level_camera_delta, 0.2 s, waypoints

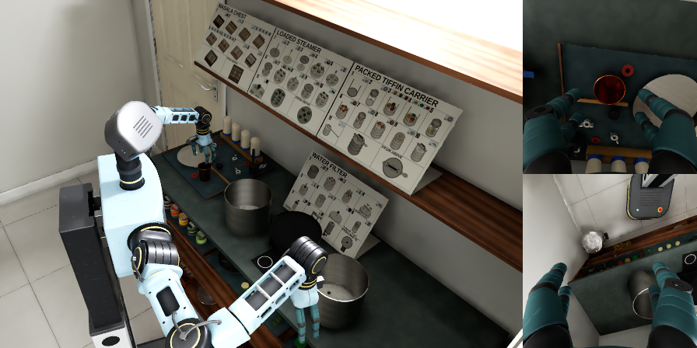R 135 928 606, 0 100 0, -34 0 94, 112, tips 19 -66 131, 19 66 131, -19 66 131, -19 -66 131. L -221 1167 1597, 0 100 0, -70 0 72, 74, tips 19 45 131, 19 -45 131, -19 -45 131, -19 45 131. Base. Camera 1317, 3 62 78, 100 -5 0

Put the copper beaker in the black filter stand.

R500500500500500500500 L500500500500500500501t500501500i500499500m500499500r500501500 B500500500
